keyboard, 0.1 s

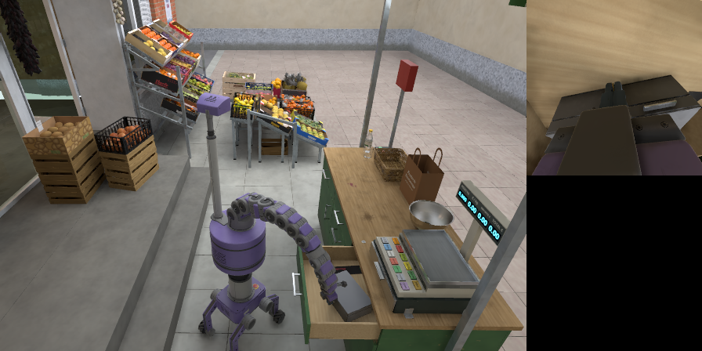R 369 1546 1166, 17 98 14, -39 -6 92, 4. Base. Camera 1589, 0 53 85, 100 0 0

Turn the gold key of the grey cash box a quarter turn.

> z10
